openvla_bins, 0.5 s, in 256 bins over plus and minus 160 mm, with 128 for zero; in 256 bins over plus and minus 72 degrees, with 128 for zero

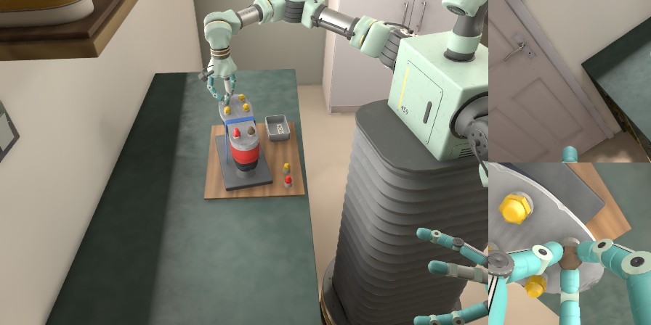R -63 -221 1345, 6 75 65, -37 -59 72, 15, tips 0 -15 146, 13 8 146, -13 8 146. L 287 174 625, -96 -8 29, 27 -63 73, 142, tips 0 82 147, 71 -41 147, -71 -41 147. Base. Camera 927, -6 -76 -65

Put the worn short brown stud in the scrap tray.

128 127 128 124 79 86 0 128 128 128 128 128 128 128 128 128 128 128 128 128 128 128 255 128 128 128 128 128 128 128 128 128 128 128 128
